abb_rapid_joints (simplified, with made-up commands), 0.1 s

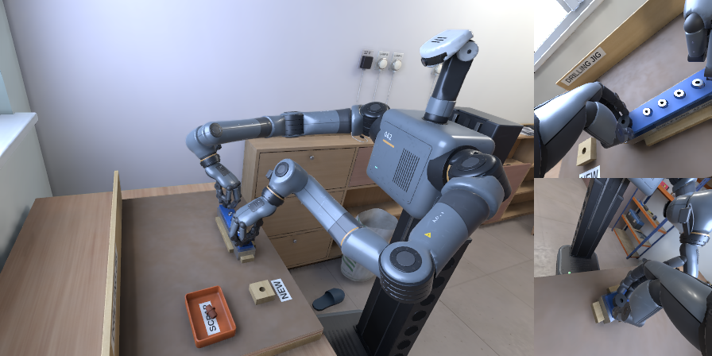R joints 67 38 -53 61 108 -102 -102, 598 -151 102, 1 1 -100, -75 66 0, 25, tips 17 25 123, 25 66 124, 6 66 124, -13 40 67. L joints 53 38 -65 111 27 -94 91, 564 35 99, -1 -1 -100, -96 -26 1, 23, tips 17 -26 123, 25 -66 124, 6 -66 124, -13 -40 66. Torso joints 693. Base. Camera 711 678 637, -25 -85 -46, -97 22 12
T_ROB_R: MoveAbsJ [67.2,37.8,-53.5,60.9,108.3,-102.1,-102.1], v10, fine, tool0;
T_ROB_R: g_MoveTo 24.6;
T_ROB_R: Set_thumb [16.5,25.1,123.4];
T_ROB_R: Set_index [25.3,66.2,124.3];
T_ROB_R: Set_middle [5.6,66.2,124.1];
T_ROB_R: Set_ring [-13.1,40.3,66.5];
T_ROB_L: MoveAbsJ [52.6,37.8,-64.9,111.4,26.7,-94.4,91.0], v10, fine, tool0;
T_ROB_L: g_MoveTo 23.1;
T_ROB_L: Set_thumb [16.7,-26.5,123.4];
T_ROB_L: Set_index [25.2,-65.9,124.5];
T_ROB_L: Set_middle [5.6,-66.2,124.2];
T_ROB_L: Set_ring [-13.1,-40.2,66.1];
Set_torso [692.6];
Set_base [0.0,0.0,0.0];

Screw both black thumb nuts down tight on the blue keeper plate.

T_ROB_R: MoveAbsJ [66.0,40.5,-53.5,64.2,110.1,-97.8,-95.3], v150, fine, tool0;
T_ROB_R: g_MoveTo 6.7;
T_ROB_R: Set_thumb [17.5,35.1,121.4];
T_ROB_R: Set_index [25.3,63.2,123.3];
T_ROB_R: Set_middle [5.6,63.2,123.1];
T_ROB_R: Set_ring [-13.1,40.2,63.6];
T_ROB_L: MoveAbsJ [53.1,41.2,-65.6,113.4,28.3,-88.6,85.7], v150, fine, tool0;
T_ROB_L: g_MoveTo 7.4;
T_ROB_L: Set_thumb [17.6,-35.1,121.8];
T_ROB_L: Set_index [25.2,-61.8,123.9];
T_ROB_L: Set_middle [5.6,-63.8,123.7];
T_ROB_L: Set_ring [-13.1,-40.0,63.4];
